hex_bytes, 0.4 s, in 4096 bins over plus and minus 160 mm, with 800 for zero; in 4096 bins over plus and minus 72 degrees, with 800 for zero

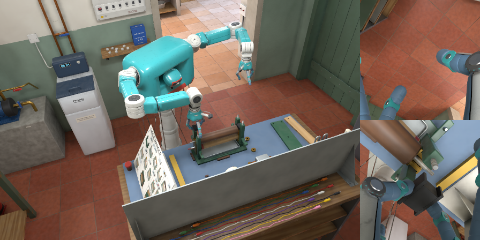R 0 1034 1068, -1 100 0, -95 -1 -31, 22, tips 0 -17 121, 76 0 122, 0 18 122, -76 0 122. L 339 1030 1501, 0 100 0, -98 0 -20, 52, tips 0 33 123, 92 0 112, 0 -33 123, -95 0 110. Base. Camera 1292, -6 67 74, 100 8 0

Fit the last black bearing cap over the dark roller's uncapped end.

7FA7E580E800800800F05800800800800800800800800800800800800800800800800800800963800800800800800800800800800800800800800800800
